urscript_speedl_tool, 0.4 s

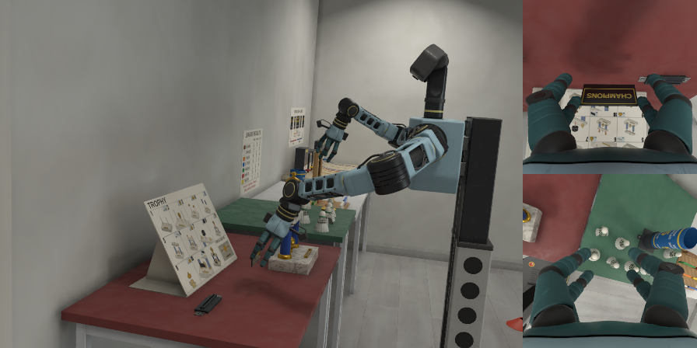R 272 222 2228, -37 91 21, -8 -26 96, 48, tips 19 -32 131, 19 32 131, -19 33 131, -19 -33 131. L 34 469 1576, -41 91 11, -25 0 -97, 101, tips 19 59 131, 19 -59 131, -19 -51 130, -19 50 131. Base. Camera 587, 1 14 99, 100 -6 0

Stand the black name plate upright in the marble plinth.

speedl(in_tool([-0.003, 0.003, 0.001, 0.00, 0.00, 0.00]), a=5) # right
rq_move(144) # right
set_thumb([0.000, 0.000, 0.000]) # right
set_index([0.000, 0.000, 0.000]) # right
set_middle([0.000, 0.000, 0.000]) # right
set_ring([0.000, 0.000, 0.000]) # right
speedl(in_tool([0.000, -0.003, -0.002, -0.01, 0.00, 0.00]), a=5) # left
rq_move(23) # left
set_thumb([0.000, 0.000, 0.000]) # left
set_index([0.000, 0.000, 0.000]) # left
set_middle([0.000, 0.000, 0.000]) # left
set_ring([0.000, 0.000, 0.000]) # left
set_base([-0.178, -0.242, -0.005])
